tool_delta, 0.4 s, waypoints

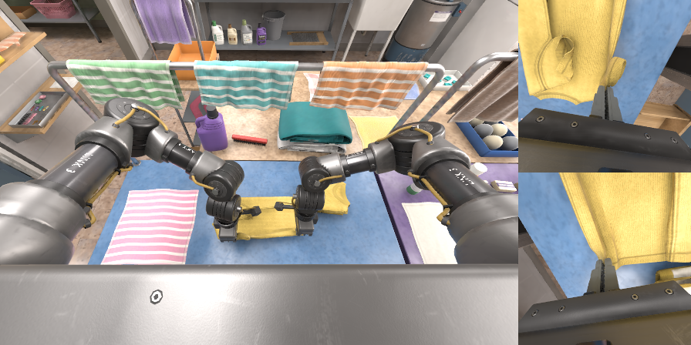R 146 725 198, 0 98 -20, 1 20 98, 3. L -91 685 181, 0 100 -8, 0 -8 -100, 3. Base. Head 0 58. Camera 1627, 0 85 53, 100 0 0

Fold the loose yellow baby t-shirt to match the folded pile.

R500512493512500500497 L500452492495500501497 B500500500 E500500
